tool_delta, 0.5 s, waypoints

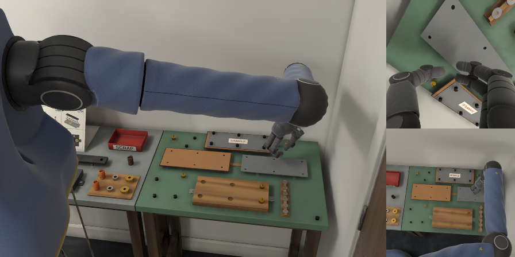R 327 1036 1305, 1 100 8, -85 5 -53, 20, tips 0 -22 159, 15 20 160, -15 20 160. Base. Camera 1909, -2 57 82, 100 3 0

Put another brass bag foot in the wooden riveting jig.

R449409508504496483500t500501499i500500500m500499500 B500500500
